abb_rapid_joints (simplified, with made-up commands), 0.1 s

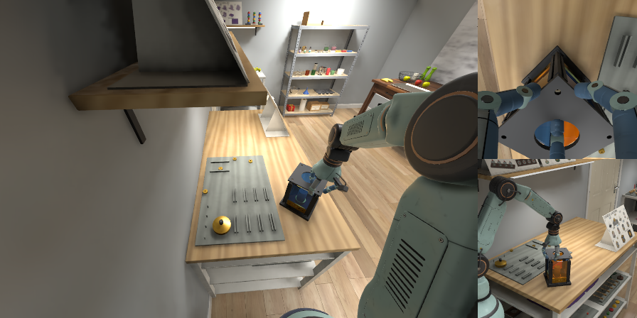R joints 19 17 108 3 50 -85, 435 -145 193, 2 1 -100, 45 90 2, 48, tips 0 -31 146, 27 16 146, -29 17 146. Torso joints 312. Base. Head -5 41. Camera 53 203 712, 75 -6 -66, -8 -100 0
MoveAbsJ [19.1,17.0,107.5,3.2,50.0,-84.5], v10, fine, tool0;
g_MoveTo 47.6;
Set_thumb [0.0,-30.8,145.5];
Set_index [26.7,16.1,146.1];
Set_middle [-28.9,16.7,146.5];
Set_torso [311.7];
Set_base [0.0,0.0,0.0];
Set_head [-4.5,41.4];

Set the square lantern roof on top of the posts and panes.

MoveAbsJ [19.1,17.1,108.3,3.4,48.9,-84.9], v40, fine, tool0;
g_MoveTo 32.7;
Set_thumb [0.0,-5.6,134.6];
Set_index [-5.7,-0.8,128.1];
Set_middle [4.4,-2.6,127.5];
Set_base [-0.2,0.0,0.0];
